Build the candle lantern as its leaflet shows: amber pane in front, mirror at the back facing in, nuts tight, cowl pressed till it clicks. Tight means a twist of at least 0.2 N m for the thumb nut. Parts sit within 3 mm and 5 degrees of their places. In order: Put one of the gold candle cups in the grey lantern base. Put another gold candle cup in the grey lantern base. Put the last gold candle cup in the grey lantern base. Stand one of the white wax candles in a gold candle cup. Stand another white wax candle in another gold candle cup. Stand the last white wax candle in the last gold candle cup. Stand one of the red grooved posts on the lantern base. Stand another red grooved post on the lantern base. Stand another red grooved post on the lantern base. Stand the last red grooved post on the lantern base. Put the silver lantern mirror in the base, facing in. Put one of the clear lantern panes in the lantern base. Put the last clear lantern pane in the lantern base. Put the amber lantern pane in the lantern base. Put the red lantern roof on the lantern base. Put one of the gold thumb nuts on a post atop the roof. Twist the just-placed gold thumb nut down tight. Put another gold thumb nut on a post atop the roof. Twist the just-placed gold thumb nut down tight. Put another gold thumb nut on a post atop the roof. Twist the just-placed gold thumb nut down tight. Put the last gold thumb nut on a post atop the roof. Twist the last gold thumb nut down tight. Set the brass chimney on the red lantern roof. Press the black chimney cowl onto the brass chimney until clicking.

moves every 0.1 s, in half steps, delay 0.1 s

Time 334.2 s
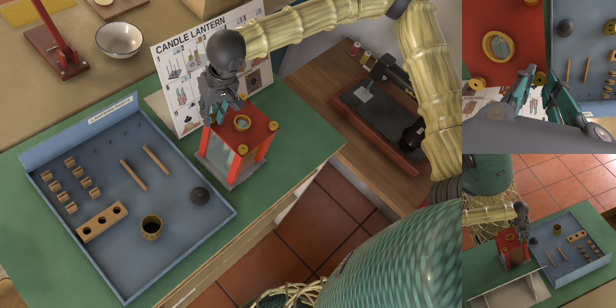C558 R520714406500600501402500481023e628643458

R497500495500602502500e500496500
R497500495500602502500
R495500495498602501500e499490498
R495500495498602501500e499492498
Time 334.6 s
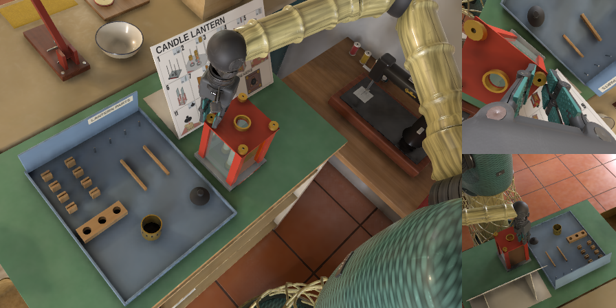C558 R520714406500600501412499547023e628642457

R495500497500602502500e497492497
R495500497500602502500e500496500
R495500497500604502500
R494500499500604502500e499490498
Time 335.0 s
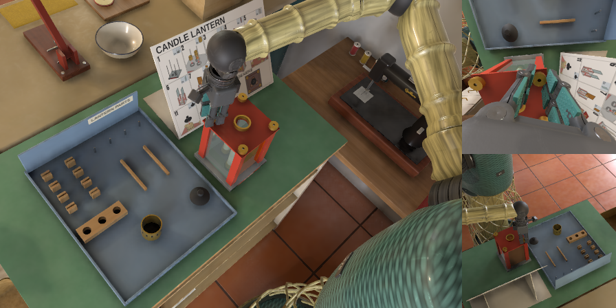C558 R521714405500600501481499598023e627639457

R494500499500602502500
R494500499500602502500e499490498
R494500499500602502500
R494500500500602502500e499490498
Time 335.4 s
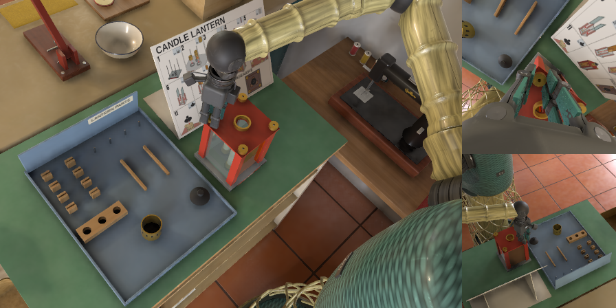C558 R521714405500600501556499583023e627636456

R494500500500600502500e502496500
R496500501500572502500
R496500501500530502500
hold
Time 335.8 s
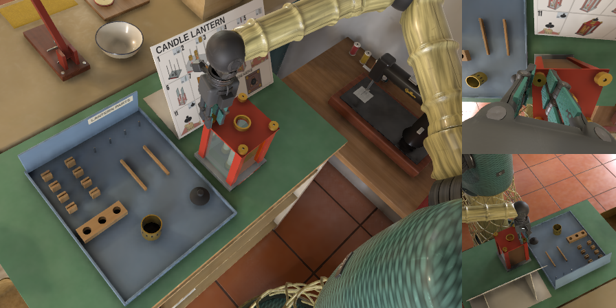C558 R520714405500600500589500545023e627635456

hold
R496500501500542502500e502500500
R493500502500586502500
R493500502500602502500e499490498
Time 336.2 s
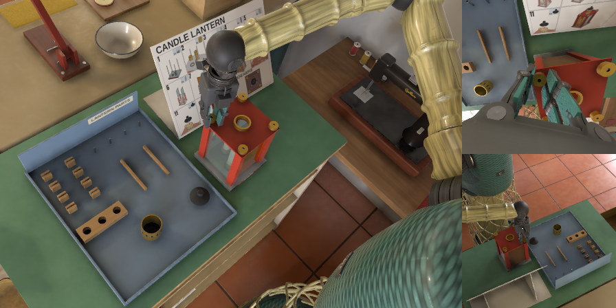C558 R520714405500600500597500523023e627635456

R494500500501596502511
R494500500501532502500
R494500500500450502500e501510502
R494500500500408500500
